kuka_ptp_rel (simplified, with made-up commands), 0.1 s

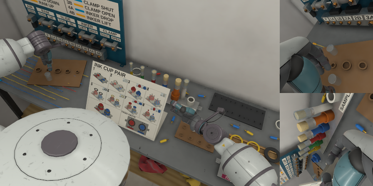R joints 90 58 -87 118 -56 16 -84, 630 4 190, -2 97 26, 45 24 -86, 11, tips 24 36 133, 26 80 136, 9 55 93. L joints 127 99 -107 114 53 -87 80, 509 695 148, -11 -2 -99, -44 -90 6, 39, tips 21 -28 153, 34 -88 154, 9 -88 155. Torso joints 465. Base. Camera 40 -209 1059, 51 33 -80, 55 -84 1

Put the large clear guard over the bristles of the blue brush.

R: PTP_REL {A1 -0.07, A2 0.00, A3 0.08, A4 -0.05, A5 0.07, A6 0.06, A7 -0.08}
L: PTP_REL {A1 -1.09, A2 1.08, A3 -0.94, A4 0.10, A5 -2.13, A6 2.64, A7 2.34}
L: GRIP(39.1)
